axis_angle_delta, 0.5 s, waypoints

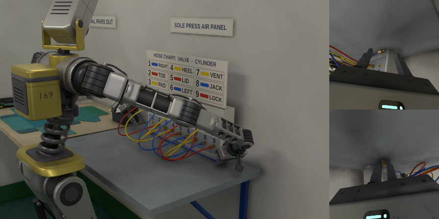R 579 -267 17, 19 68 -71, -96 27 0, 15. L 587 326 52, 25 -57 -78, 92 40 0, 63. Base. Camera -528 -1244 617, 61 75 -25, 77 -63 1

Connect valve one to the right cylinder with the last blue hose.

right position: -0.9 1.5 0.2; rotation: 0.97 -0.22 -0.06 2.4; gripper: 0.0
left position: 0.0 0.0 0.0; rotation: 0.46 -0.21 -0.86 0.9
base: 0.0 0.0 0.0
